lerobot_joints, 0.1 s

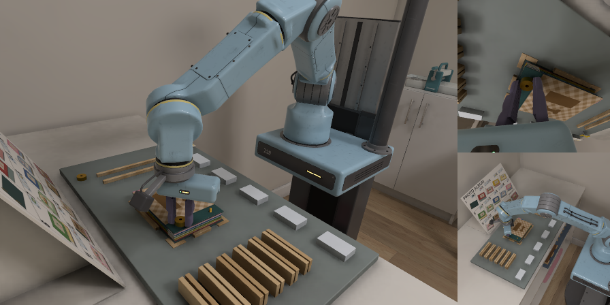R joints -31 55 -30 82 16 61 116, 647 143 57, 0 1 -100, 62 -78 -1, 21. Torso joints 503. Base. Camera 902 558 410, -61 -67 -41, -76 65 6
{"j1.pos": -30.7, "j2.pos": 54.7, "j3.pos": -30.3, "j4.pos": 81.8, "j5.pos": 15.8, "j6.pos": 60.9, "j7.pos": 116.1, "grip.pos": 29, "t1.pos": 503.3, "forward.pos": 0.0, "left.pos": 0.0, "turn_left.pos": 0.0}

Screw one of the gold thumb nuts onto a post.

{"j1.pos": -32.0, "j2.pos": 55.4, "j3.pos": -32.7, "j4.pos": 82.0, "j5.pos": 17.6, "j6.pos": 62.0, "j7.pos": 123.8, "grip.pos": 50, "t1.pos": 504.4, "forward.pos": 0.0, "left.pos": 0.0, "turn_left.pos": 0.0}
